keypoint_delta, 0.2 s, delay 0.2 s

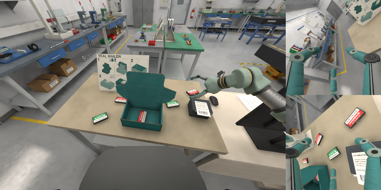R 340 408 461, -30 76 58, 36 65 -67, 125, tips 0 -71 147, 61 35 147, -61 35 146. L -597 239 110, -15 18 97, 92 39 7, 77, tips 0 47 147, 40 -23 147, -41 -23 147. Base. Head 0 45. Camera 579, 0 71 71, 100 0 0

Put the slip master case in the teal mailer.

R543535598540505512505497502t500500500i500500499m500500500 L500500500504502500496499499t500500500i500500500m500500500 B500500500 E500500
